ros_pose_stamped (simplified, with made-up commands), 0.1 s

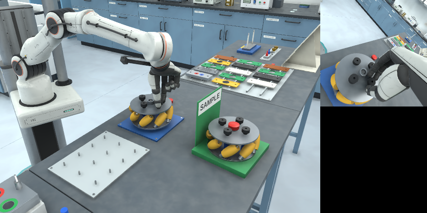R 574 380 110, -1 0 -100, -74 67 0, 24, tips 19 39 177, 34 84 178, 9 85 178, -14 57 94, -31 55 85. Camera 1399 -117 616, -75 45 -48, 53 85 -2
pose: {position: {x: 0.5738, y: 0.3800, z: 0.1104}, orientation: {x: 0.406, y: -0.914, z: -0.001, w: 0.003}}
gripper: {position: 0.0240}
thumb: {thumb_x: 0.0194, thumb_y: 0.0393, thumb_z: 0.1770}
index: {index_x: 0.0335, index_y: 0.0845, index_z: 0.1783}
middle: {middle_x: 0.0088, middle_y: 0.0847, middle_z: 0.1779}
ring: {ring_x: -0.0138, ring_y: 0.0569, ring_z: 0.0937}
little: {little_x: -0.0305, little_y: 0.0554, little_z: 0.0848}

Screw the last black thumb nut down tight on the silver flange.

pose: {position: {x: 0.5730, y: 0.3800, z: 0.1101}, orientation: {x: 0.406, y: -0.914, z: -0.001, w: 0.003}}
gripper: {position: 0.0056}
thumb: {thumb_x: 0.0209, thumb_y: 0.0422, thumb_z: 0.1763}
index: {index_x: 0.0335, index_y: 0.0785, index_z: 0.1783}
middle: {middle_x: 0.0088, middle_y: 0.0798, middle_z: 0.1779}
ring: {ring_x: -0.0139, ring_y: 0.0571, ring_z: 0.0931}
little: {little_x: -0.0303, little_y: 0.0554, little_z: 0.0850}
